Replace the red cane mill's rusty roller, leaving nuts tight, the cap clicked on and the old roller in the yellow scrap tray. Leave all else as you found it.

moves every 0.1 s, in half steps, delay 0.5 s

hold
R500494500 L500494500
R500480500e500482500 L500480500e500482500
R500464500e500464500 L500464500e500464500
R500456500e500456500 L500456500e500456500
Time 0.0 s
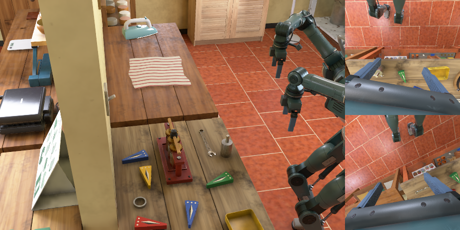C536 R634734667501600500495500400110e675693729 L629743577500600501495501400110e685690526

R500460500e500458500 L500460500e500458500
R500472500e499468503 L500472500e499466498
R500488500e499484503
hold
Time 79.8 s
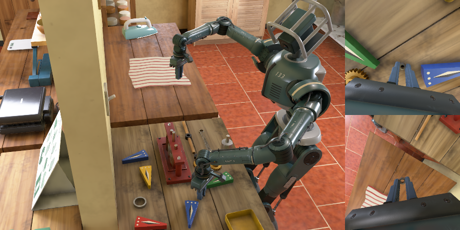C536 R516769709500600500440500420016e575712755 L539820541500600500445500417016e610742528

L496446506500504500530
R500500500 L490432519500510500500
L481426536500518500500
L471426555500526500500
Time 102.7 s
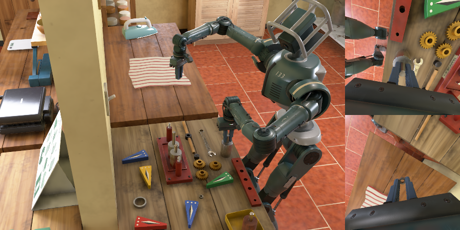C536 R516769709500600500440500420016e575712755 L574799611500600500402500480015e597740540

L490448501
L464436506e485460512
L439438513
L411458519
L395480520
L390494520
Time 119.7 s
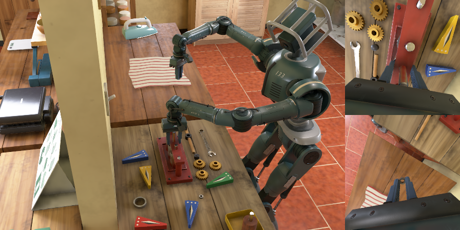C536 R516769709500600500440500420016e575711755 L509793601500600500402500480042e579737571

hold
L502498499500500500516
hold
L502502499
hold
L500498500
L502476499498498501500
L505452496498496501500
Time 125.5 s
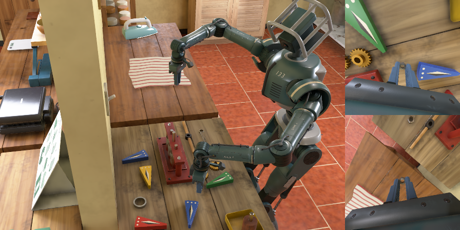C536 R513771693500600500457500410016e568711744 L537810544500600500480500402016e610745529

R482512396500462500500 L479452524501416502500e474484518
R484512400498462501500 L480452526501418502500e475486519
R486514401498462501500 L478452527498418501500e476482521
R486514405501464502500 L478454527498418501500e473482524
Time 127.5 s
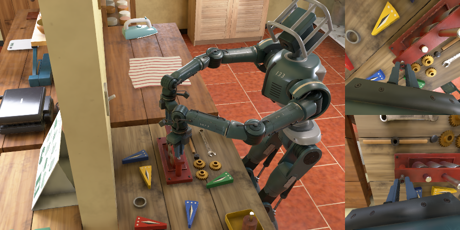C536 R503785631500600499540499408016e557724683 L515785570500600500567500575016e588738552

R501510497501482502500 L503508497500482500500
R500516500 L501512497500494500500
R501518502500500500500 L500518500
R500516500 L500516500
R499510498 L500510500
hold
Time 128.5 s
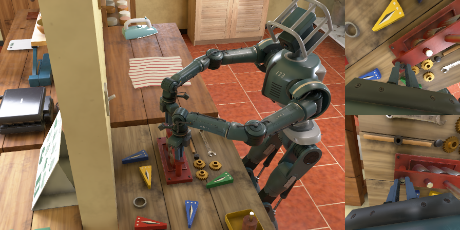C536 R503788631500600500551500414016e557726682 L515788569500600500557500582016e588739551

R499506498499610498500 L500506500499610498500
R499504498497612499500 L503506501499614498500
R499504498498612501500 L503506501499612498500e497496499
R499504498498610501500 L503506501499612496500
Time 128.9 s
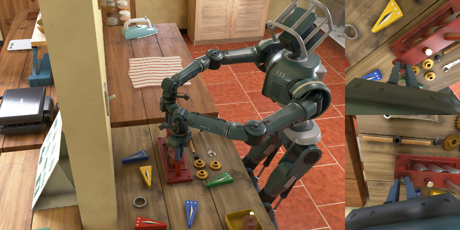C536 R503788631500600500539500408016e557726682 L515788569500600500567500574016e588739551

R499504498498612501500 L503506501499612496500
R499504498498612501500 L504506501499612496500
R499504496498610501500 L504506501499612496500e499492498
R499504496500612500500 L504506501499612496500
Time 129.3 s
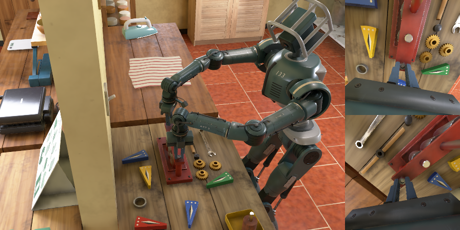C536 R503788631500600500461500408016e558726682 L515788569499600500600501503016e588739551

R497504497500612500500e504494494 L504504501499610496500
R497504497499612503500 L506504500498612494500
R497502497499612503500 L506504498498614494500
R497502497499612503500 L506504498498612494500
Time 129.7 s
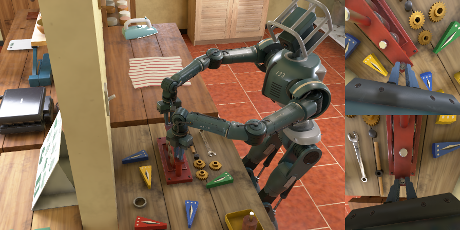C536 R504788631500600500406500465016e557725682 L515788569498600500571501430016e588738551

R497502497499610503500 L506504498499610496500
R495502498498612501500 L505504496497612497500
R495502498498610501500 L505504496497610497500
R495502498501612502500 L505504496497610497500
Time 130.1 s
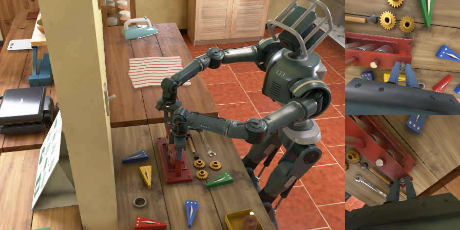C536 R504788631501600501411500545016e558724682 L515788570498600501497501400016e588736550

R495502498501612502500 L505504496499610496500e497494499
R496502499499610503500e501488497 L504502494499612496500
R496502499499612503500 L502502495497612497500
R496502499501612502500 L502502495497610497500
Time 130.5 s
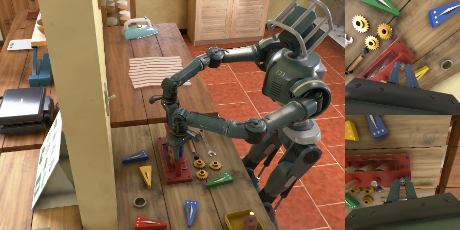C536 R504788631501600500472500596016e558724681 L515788570499600501425499434016e588736551

R496500499500612500500 L502502495497612497500e500492500
R496500499500612500500 L502502495497612499500
R496500499501610502500 L501502496499610498500
R498500501501612502500 L501502496499610496500
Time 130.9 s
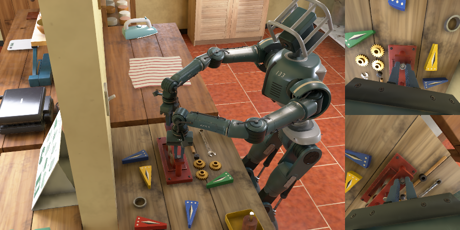C536 R504788631501600500551500586016e558723681 L515788570499600501401499510016e588736550

R498500501500604500510 L501502496497602499510
R498500501500564500500 L501502497497566499500
R498500501500524500500
hold
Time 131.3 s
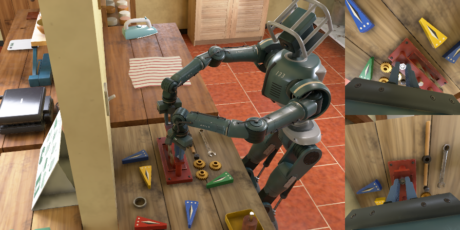C536 R504788631500600500598500522016e559721680 L515788570499600501439499580016e588735550

R500500500500492500500 L498498501500494500500e502490499
R501500497500454500500 L499500498501456502500
R500500500500414500500 L499500498501414502500
R500500500500396500500 L500500500500396500500
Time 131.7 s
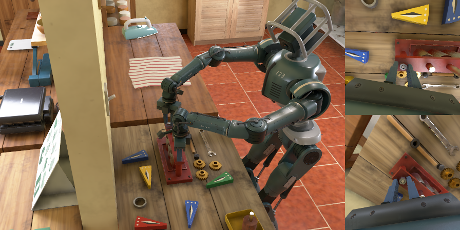C536 R503788631500600500589500455026e559721679 L516789569500600500503500600026e588735550

R500500500500394500500 L501500502500394500500
R500500500500392500500 L501500502501392502500e498502501
R500502500500392500500 L500500500501392502500
R500502500501392502500 L500500500501392502500
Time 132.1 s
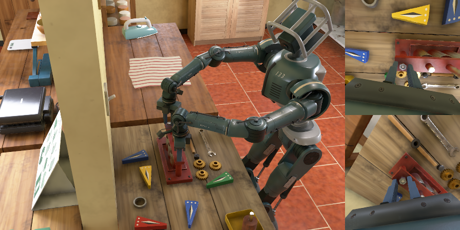C536 R503788631500600500594500466026e559721679 L515789569500600500491500600026e588734550

R500502500501392502500 L500502500500392500500e500498500
R500498500500392500500 L500500500500392500500
R500498500500392500500 L500498500500392500500
R500498500500392500500 L500500500501392502500
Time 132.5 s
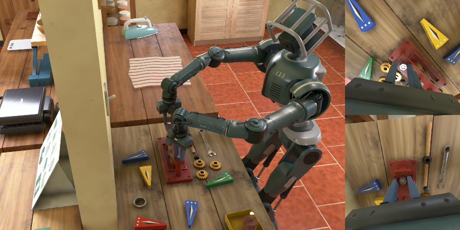C536 R503788631500600500590500543026e558722680 L516789570500600500423500564026e588735550

R500502500500392500500 L500502500499392503500
R500502500500392500500 L500500500500392500500e501500502
R500500500501392502500 L500500500500392500500
R500500500501392502500 L500500500501390502500
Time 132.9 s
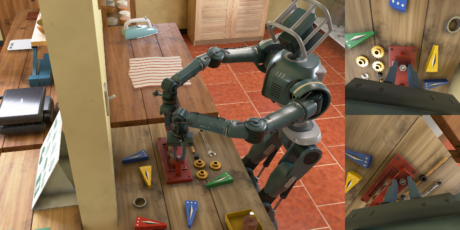C536 R503788631500600500532500595026e558723681 L515789569500600500401500489026e588735550

R500502500502392499500 L500502500501392502500
R500500500502392499500 L500500500501392502500e499498498
R500500500500392500500 L500500500500392500500
R499500503500392500500 L500498500500392500500
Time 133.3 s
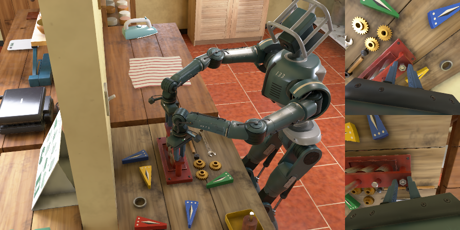C536 R503788631500600500454500589026e558724681 L515789569500600500439500421026e588736550

R500500500500392500500 L500500500501392502500
R500500500500392500500 L500502500501392502500
R500500500500392500500 L499500498501392502500e500500500
R500500500500392500500 L500500500501392502500
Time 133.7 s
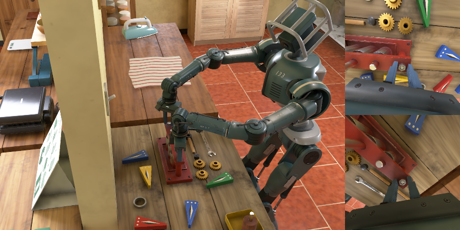C536 R503788630500600500404500528026e558725681 L515789570500600500515500401026e588737550

R500500500500392500500 L500500500501392502500
R500500500502390499500 L500502500500390500500
R499500498503400501500 L500500500500400500500
R500500500500438500500 L500498500500436500500e500498500
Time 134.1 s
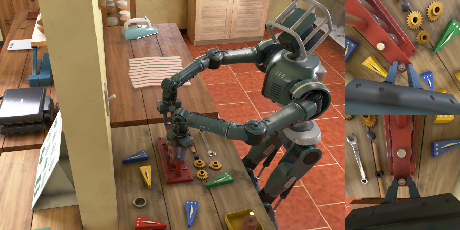C536 R503788631500600500413500450026e557726682 L515789569500600500582500442026e588738551

R500500500500478500500 L500500500
R500500500500496500500
R500500500500500500474 L500500500500500500474
R500500500
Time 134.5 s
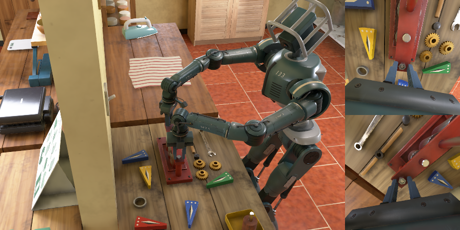C536 R503788631500600500476500403026e557726682 L515789569500600500598500519026e588739551

hold
hold
hold
hold
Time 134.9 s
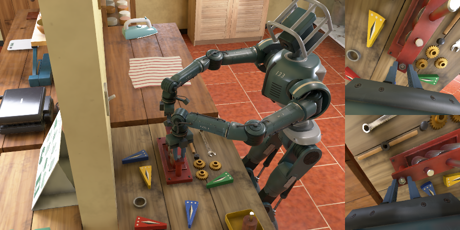C536 R503788631500600500504500400026e558727682 L515789569500600500589500546026e588739551

R502500499500544500500 L502500499500546500500
R502500499500588500500 L502500499500590500500
R501500497498606501500e500490500 L503500501499606498500
R501500497498608501500 L503500501499608498500
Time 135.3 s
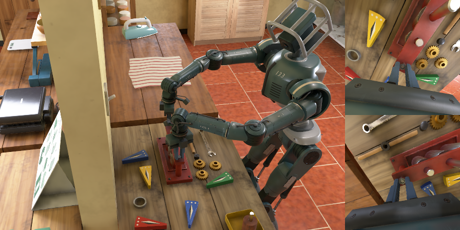C536 R503788631500600500504500400016e558727682 L515789569500600500589500546016e588739551

R499500498498606501500 L503500501499608498500e499490498
R499500498500608500500 L503500501499610496500
R499500496498608501500 L504500501499610496500
R499500496498610501500 L504500501501610496500
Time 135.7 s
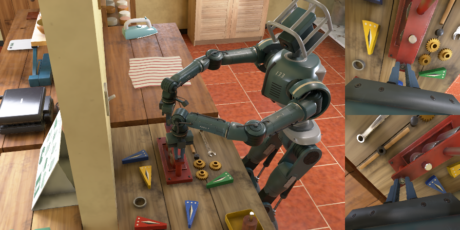C536 R503788631500600500472500404016e557727682 L515789569499600500599501516016e588739551

R499500496498608501500 L504500501501610496500
R499500496499608503500 L504500501499610496500e500494500
R496500495499608503500 L506500498499608496500
R496500495499608503500 L506500498499610496500
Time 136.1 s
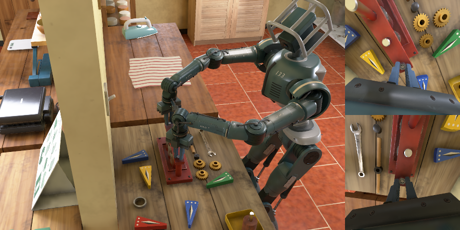C536 R503788631500600501412501453016e558725682 L515789569499600500580501440016e588738551

R496500495499608503500 L506500498499608496500
R495500498499608503500 L506500498497608497500e497488499
R495500498499608503500 L505500496497610497500
R495500498499608503500 L505500496497608497500
